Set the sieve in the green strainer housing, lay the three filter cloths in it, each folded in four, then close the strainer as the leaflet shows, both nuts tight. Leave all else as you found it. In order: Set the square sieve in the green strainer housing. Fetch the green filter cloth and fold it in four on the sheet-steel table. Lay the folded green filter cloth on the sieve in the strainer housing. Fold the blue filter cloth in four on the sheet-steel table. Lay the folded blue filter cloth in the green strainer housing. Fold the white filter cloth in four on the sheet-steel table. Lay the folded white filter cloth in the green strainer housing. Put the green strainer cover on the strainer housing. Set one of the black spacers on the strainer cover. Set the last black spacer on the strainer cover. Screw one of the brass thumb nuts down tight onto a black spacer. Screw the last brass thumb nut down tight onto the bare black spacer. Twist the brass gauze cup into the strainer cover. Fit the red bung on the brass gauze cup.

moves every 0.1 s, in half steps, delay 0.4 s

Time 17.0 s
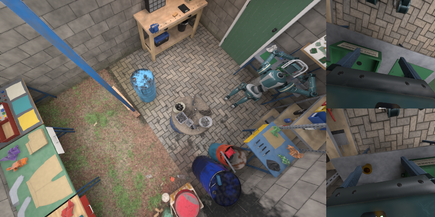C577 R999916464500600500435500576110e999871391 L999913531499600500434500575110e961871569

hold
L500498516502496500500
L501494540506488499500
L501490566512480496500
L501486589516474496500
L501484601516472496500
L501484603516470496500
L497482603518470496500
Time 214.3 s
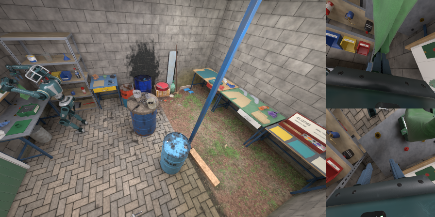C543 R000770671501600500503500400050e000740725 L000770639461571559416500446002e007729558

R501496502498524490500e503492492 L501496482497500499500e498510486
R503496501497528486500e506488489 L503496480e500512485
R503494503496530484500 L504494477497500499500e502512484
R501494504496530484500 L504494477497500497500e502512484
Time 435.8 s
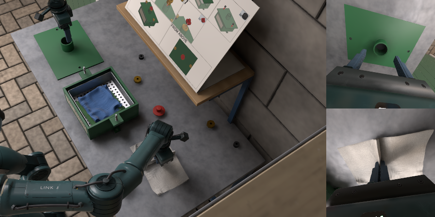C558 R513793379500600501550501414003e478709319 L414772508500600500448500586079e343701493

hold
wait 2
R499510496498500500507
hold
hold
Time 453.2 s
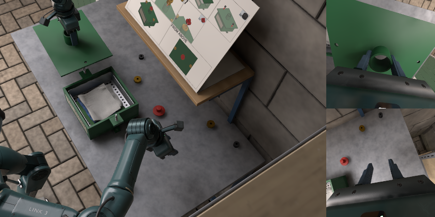C558 R523759376545587521543500410045e477696295 L429754483500600500446500584052e353697493

L538492435500500500500e560492484
Re500496502 L538496435
L540496435
L540498433
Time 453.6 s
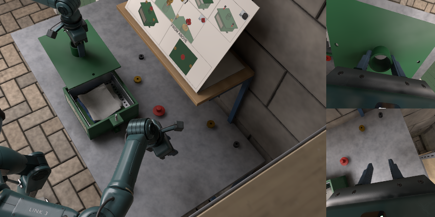C558 R523759376545587521543500410045e477697295 L436753470500600500445500584052e365696492

L538500433500498500500
L538498435
L538496437
L535502442
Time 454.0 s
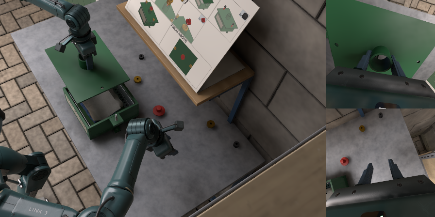C558 R523759376545587521543500410045e477696295 L447752454499600501445499583052e378694488

L530510448
L517518469
L506520489
L500512500
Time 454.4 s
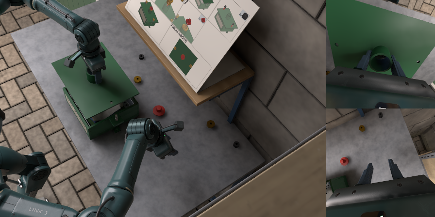C558 R523759376545587521543500410045e477696295 L455753440499600501444499583052e392695481

hold
hold
hold
hold
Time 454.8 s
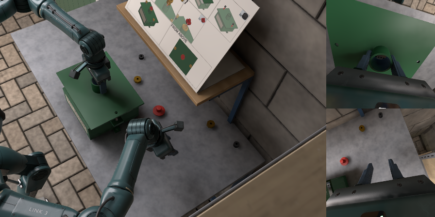C558 R523759376545587521543500410045e477696295 L459757434499600501444499583052e398698477

hold
hold
L498494500
hold
L500494500
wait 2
L500498498500498500500e500496500
L500502498e500498500
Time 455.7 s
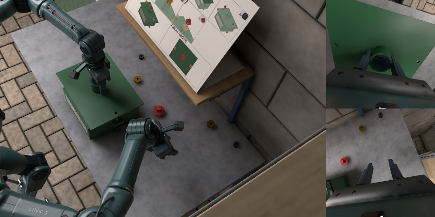C558 R523759376545587521543500410045e477696295 L459758434499600501444499583052e398698477

L500506500e502502500
L500506500
L500504498
L500504500
L500504500
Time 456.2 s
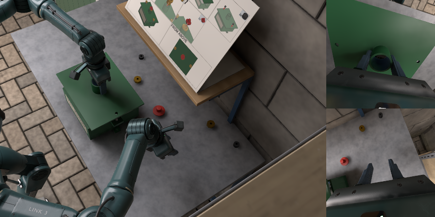C558 R523759376545587521543500410045e477696295 L459759434499600501443499582052e398698477

L500502500
L500504500
L500506500
L500506498
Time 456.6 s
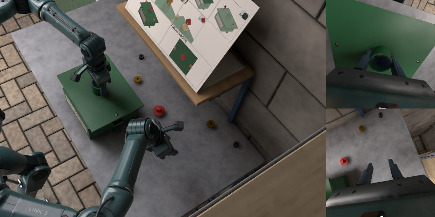C558 R523759376545587521543500410045e477696295 L459761434499600501444499583052e398699477

L500506498
L500506500
L500506500
L500506500
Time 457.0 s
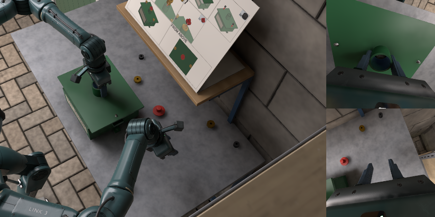C558 R523759376545587521543500410045e477696295 L459763434499600501443499582052e398700477

L498506500
L498506500
L500504500
L500504498
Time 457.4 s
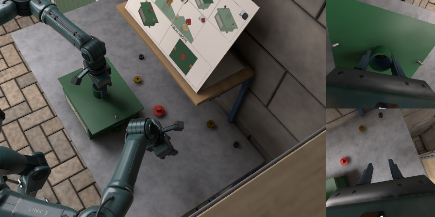C558 R523759376545587521543500410045e477696295 L459766434499600501443499582052e398701477

L500504498
L500502500
L500504500e500498500
L500496500500500500500
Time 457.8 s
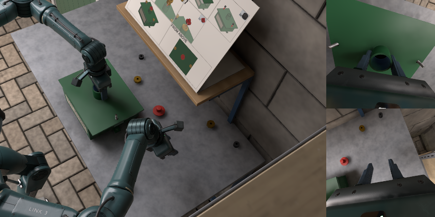C558 R523759376545587521543500410045e477696295 L459768434499600501443499582052e398703477

hold
hold
hold
hold
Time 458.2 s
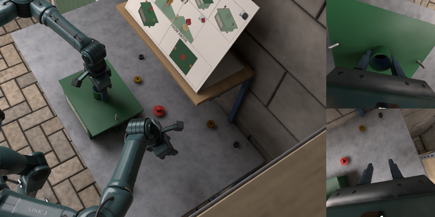C558 R523759376545587521543500410045e477696295 L459769434500600500443499582052e398703477

hold
hold
L500498500
hold
L500500500
L500502500
hold
hold
L500496500
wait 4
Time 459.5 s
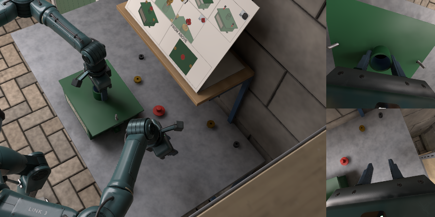C558 R523759376545587521543500410045e477696295 L459769434500600500443499582052e398703477

hold
hold
hold
L500500500500500500518
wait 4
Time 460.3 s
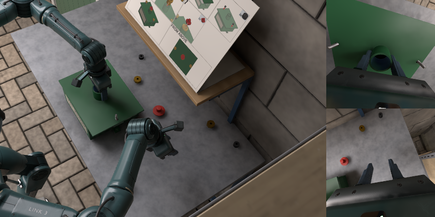C558 R523759376545587521543500410045e477696295 L459769434500600500443499582053e398703477

hold
hold
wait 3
L500480500500504500500
L500458500500508500500
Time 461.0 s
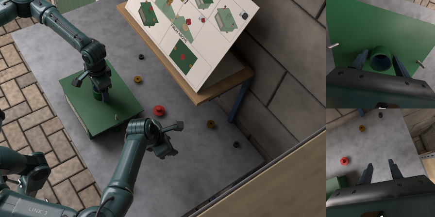C558 R523759376545587521543500410045e477696295 L459769434500600500443499582070e398703477

L500446500500508500500
L500448500500508500500
L498468500
L500488500500502500500
hold
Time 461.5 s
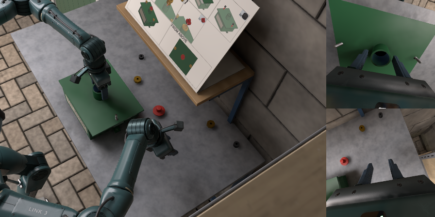C558 R523759376545587521543500410045e477696295 L459763434500600500447499585070e398701477

hold
L497500507502508500475
L494498513504518499500
L493496521504526497500
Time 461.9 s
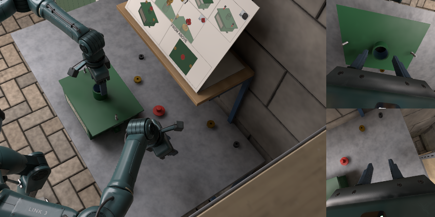C558 R523759376545587521543500410045e477696295 L459757434500600500449500586070e398698477

L494494527506532497500
L492494528506536497500
L490494528506536497500e480490513
L492494528505534495500e478484514
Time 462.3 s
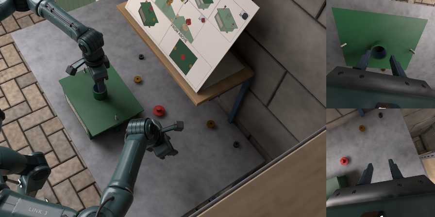C558 R523759376545587521543500410045e477696295 L458756436500600502457498590050e397697478

L492494528508534497500e478490514
L492494528508536497500
L492492526506536497500
L492494528506536497500
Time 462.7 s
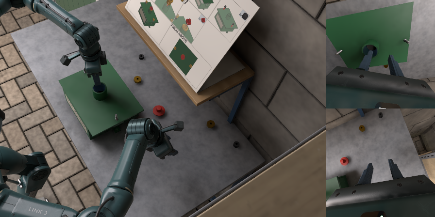C558 R523759376545587521543500410045e477696295 L456755442504600505483495598045e393696481

L492494528506536497500
L492494526506534497500
L494494527506534497500
L494496527508534497500
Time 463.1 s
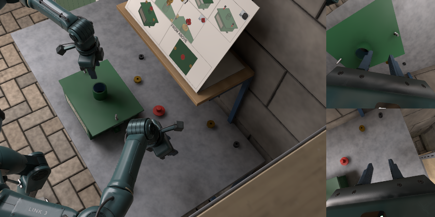C558 R523759376545587521543500410045e477696295 L454754448508599508510491599045e387695484

L496498527510534498500
L501504528510534500500
L505508528512534500500
L505512528514534500500e490496504
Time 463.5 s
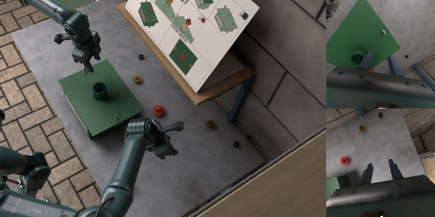C558 R523759376545587521543500410045e477696295 L453752454513599510536486592045e382694487

L505510528514534500500
L507510529512532500500
L507510529512532500500
L507510527514534500500
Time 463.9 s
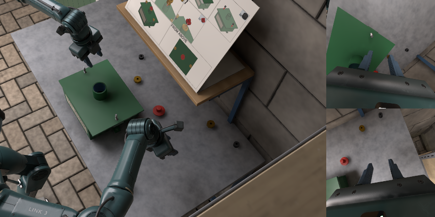C558 R523759376545587521543500410045e477696295 L453753460516598513556480580045e378695488

L507510527514534500500
L507510527514534500500
L507510527512534500500
L505510528512532500500
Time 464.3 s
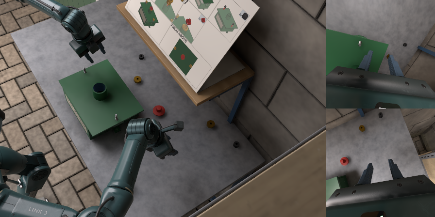C558 R523759376545587521543500410045e477696295 L454755466520596518575473561045e376695489

L507510527514532500500
L506508525514534500500
L507508527512534500500e483498505
L507510527512532500500e483496505
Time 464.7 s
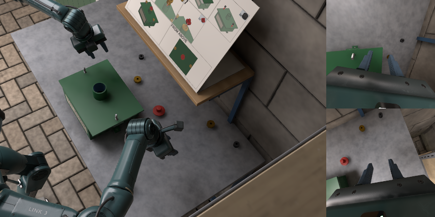C558 R523759376545587521543500410045e477696295 L455758472525594522588468535045e373696490

L508510525514532498500e487502504
L512512522514532500500e492502501
L516516522514532502500
L523522518515534504500
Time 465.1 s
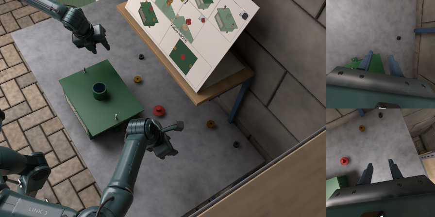C558 R523759376545587521543500410045e477696295 L457760479532592524594466505045e370696491

L529524516517532503500
L531526515517530503500
L531526515517532503500
L531528515517532503500
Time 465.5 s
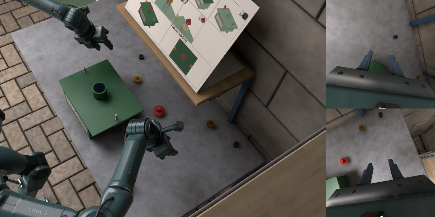C558 R523759376545587521543500410045e477696295 L460763485537589525592468478045e369696491

L531526513517532503500
L531526513517530503500
L533528515517530503500
L537528516517532505500
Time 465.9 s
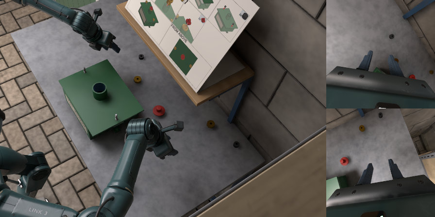C558 R523759376545587521543500410045e477696295 L465769488540588526585474455045e373698490

L543530517515532506500
L554536518515528506500
L560536521513524506500
L553530516509520505500
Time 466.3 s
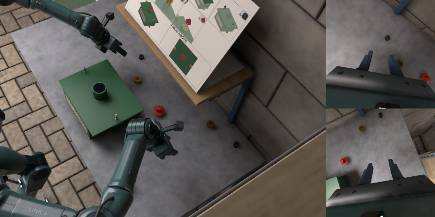C558 R523759376545587521543500410045e477696295 L474776491544585527570486430045e379701488

L538520512507514503500
L519510507504506501500e521502482
L506502501e509498494
Le502498500
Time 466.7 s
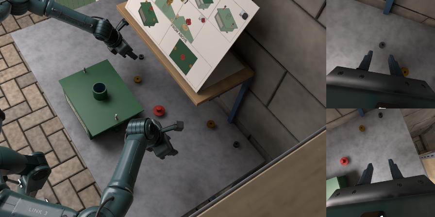C558 R523759376545587521543500410045e477696295 L484782495545585527556496417045e390706482

hold
hold
L502504502
L505506505
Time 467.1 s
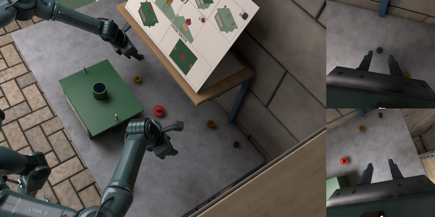C558 R523759376545587521543500410045e477696295 L489785497546585526551499414045e395708478

L505508505
L505506505
L505506507
L505508507
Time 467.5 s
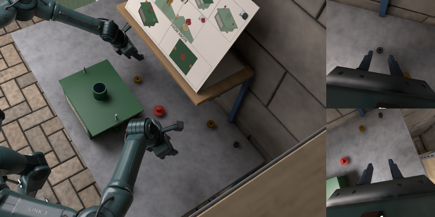C558 R523759376545587521543500410045e477696295 L489786497546585526551499414045e396708478

L505510505
L507508503
L507508505
L505508505
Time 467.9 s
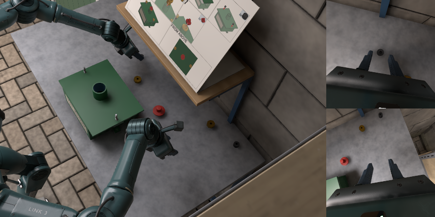C558 R523759376545587521543500410045e477696295 L491787499546585526551499414045e397710477

L505508505
L505510503
L505510503
L503510504
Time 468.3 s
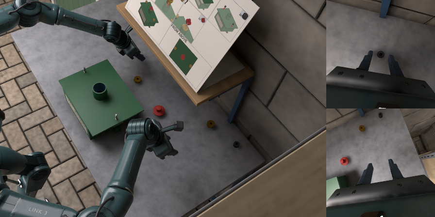C558 R523759376545587521543500410045e477696295 L492789500546585527551499414045e398712475

L502510502
L502510502
L502508500
L500500500
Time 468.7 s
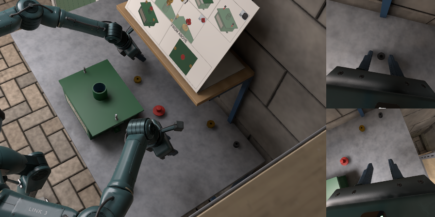C558 R523759376545587521543500410045e477696295 L493791501546585526551499414045e400714473

hold
hold
hold
hold
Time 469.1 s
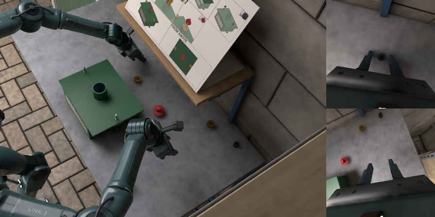C558 R522759376545587521543500410045e477696295 L493792501546585527551500414045e401715472

hold
L500500500500500500494
hold
L500500500500500500494
hold
L500500500500500500494
hold
